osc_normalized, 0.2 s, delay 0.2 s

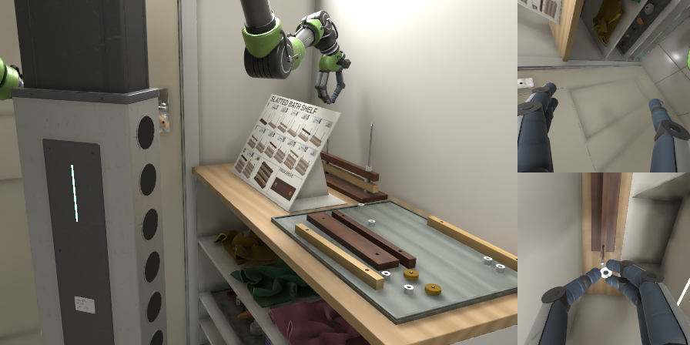R 657 -353 267, 0 0 -100, -77 64 0, 5, tips 0 -12 145, 12 12 146, -12 9 146. L 237 193 65, 75 -13 -64, -63 11 -77, 126, tips 0 75 145, 12 -74 147, -12 -74 147. Base. Camera -929 -583 475, 92 27 -28, 29 -96 2

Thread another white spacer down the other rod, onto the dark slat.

[0.020, -0.014, -0.086, 0.000, 0.000, 0.000, 1.00, 0.000, 0.000, 0.000, 0.000, 0.000, 0.000, 0.000, 0.000, 0.000, 0.000, 0.000, 0.000, 0.000, 0.000, 0.000, -1.00, 0.000, 0.000, 0.000, 0.000, 0.000, 0.000, 0.000, 0.000, 0.000, 0.000, 0.000, 0.000]
